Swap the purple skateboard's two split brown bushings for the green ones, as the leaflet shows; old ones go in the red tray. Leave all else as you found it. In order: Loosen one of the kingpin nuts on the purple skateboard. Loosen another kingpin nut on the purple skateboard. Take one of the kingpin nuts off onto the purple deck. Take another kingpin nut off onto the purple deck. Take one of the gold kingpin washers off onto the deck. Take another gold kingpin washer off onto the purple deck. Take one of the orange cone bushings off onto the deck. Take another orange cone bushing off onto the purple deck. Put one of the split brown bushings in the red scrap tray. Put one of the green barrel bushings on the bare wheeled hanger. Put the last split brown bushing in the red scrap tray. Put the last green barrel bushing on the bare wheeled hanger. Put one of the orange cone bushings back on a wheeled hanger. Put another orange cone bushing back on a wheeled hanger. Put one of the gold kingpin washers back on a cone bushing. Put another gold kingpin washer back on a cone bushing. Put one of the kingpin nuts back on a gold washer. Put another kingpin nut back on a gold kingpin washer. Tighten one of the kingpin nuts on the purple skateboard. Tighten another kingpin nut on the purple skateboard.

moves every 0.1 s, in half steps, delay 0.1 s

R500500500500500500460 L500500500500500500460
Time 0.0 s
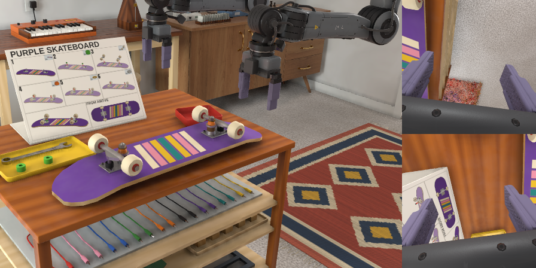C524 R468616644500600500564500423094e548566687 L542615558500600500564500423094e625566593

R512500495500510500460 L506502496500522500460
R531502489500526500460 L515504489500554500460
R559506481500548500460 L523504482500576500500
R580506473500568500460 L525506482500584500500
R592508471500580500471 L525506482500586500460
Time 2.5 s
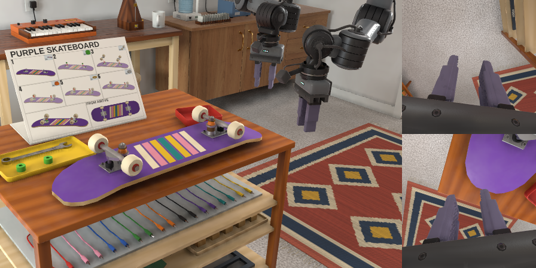C524 R554622615500600500405500531032e547567696 L571622534500600500480500598032e622566595

hold
hold
B501501497
B503505491
L498500498 B506509482
L500500496 B510513472
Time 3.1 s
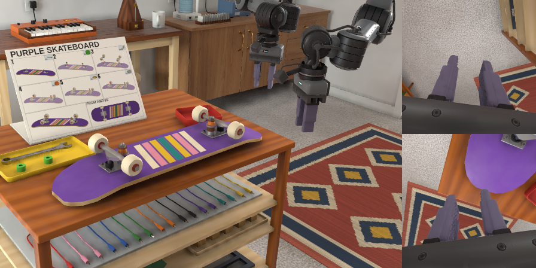C524 R554622615500600500406500533032e547567696 L569622534500600500482500598032e622566594

B513518463
B515522455
B518525447
B521528440
B523531435
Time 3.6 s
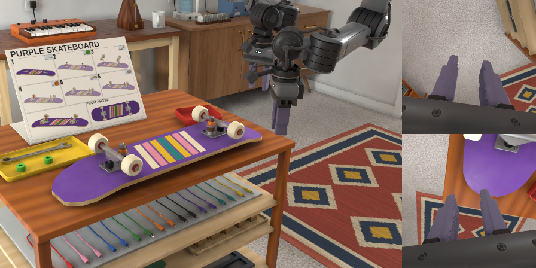C524 R547622610500600500414500551032e557567690 L547622527500600500501500600032e610566575

B525533430
B527534426
B528535423
B528536421
B528537420
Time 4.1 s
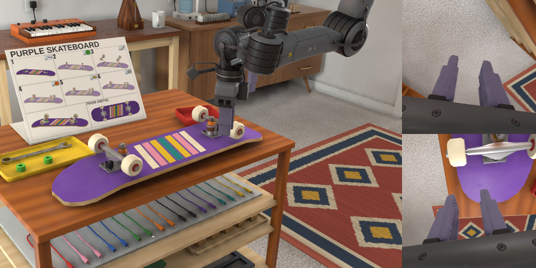C524 R536622604500600500432500573032e569567678 L512622525500600500529500596032e587566554

B528537421
B528536423
B527535425
B526533429
B524531434
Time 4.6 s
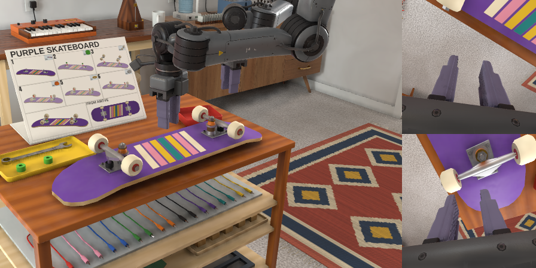C524 R524622602500600500456500590032e577567664 L478622533500600500556500583032e557566539

B521528439
B518525445
B516522453
B514519461
B510515470
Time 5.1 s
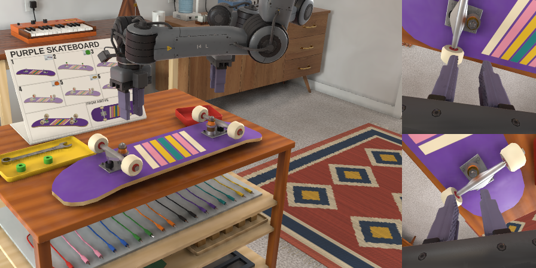C524 R516622603500600500475500597032e580567653 L457622545500600500571500570032e536566535

B507510479
B504506488
hold
hold
hold
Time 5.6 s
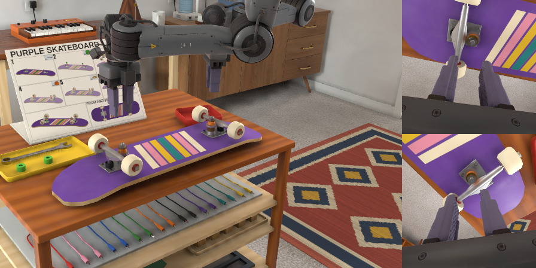C524 R514622603500600500479500598032e580567650 L453622548500600500574500567032e531566534

hold
hold
R500502500 L500502500
R500514500e500514500 L500514500e500514500
R500532500e500532500 L500532500e499532502
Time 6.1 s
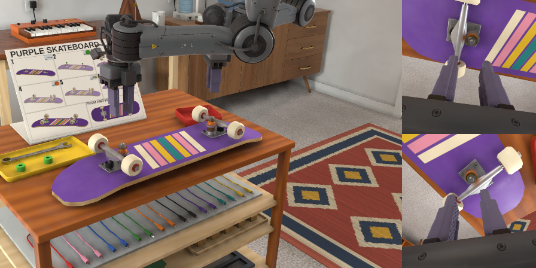C524 R514623603500600500479500598032e580568650 L453623548500600500574500567032e531567534

R503544499e502542496 L501546498e499542497
R500550500e507544490 L500550500e499542488
R500548500e507542490 L500548500e499542488
R501544498e502540496 L500542500e500540496
R500532500e493538510 L499532502e503538512
